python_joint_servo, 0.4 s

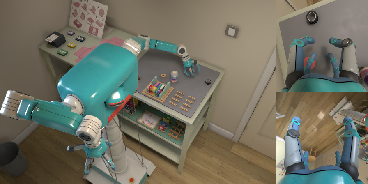R joints 5 146 7 108 -33 83 107, 316 -385 509, 0 0 -100, 0 100 0, 126, tips 0 -73 123, 72 0 123, 0 72 123, -72 0 123. L joints -27 54 21 81 -96 48 -101, 279 690 59, 57 -1 -82, 38 -88 28, 53, tips 0 33 123, 33 0 123, 0 -33 123, -33 0 123. Torso joints 590. Base. Camera 733 -674 1443, -38 53 -75, 83 55 -3
right.servo_j([0.085, 2.553, 0.117, 1.877, -0.574, 1.456, 1.860])
right.gripper.move(0.126)
right.move_thumb(0.000, -0.073, 0.123)
right.move_index(0.072, 0.000, 0.123)
right.move_middle(0.000, 0.072, 0.123)
right.move_ring(-0.072, 0.000, 0.123)
left.servo_j([-0.473, 0.948, 0.368, 1.408, -1.684, 0.845, -1.762])
left.gripper.move(0.053)
left.move_thumb(0.000, 0.033, 0.123)
left.move_index(0.033, 0.000, 0.123)
left.move_middle(0.000, -0.033, 0.123)
left.move_ring(-0.033, 0.000, 0.123)
torso.move(0.590)
base.move(0.000, 0.000, 0.000)

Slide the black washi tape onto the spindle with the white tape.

right.servo_j([0.083, 2.554, 0.118, 1.876, -0.573, 1.457, 1.860])
left.servo_j([-0.047, 1.097, 0.008, 1.173, -1.910, 1.047, -1.547])
left.gripper.move(0.052)
left.move_thumb(0.000, 0.033, 0.124)
left.move_index(0.034, 0.000, 0.124)
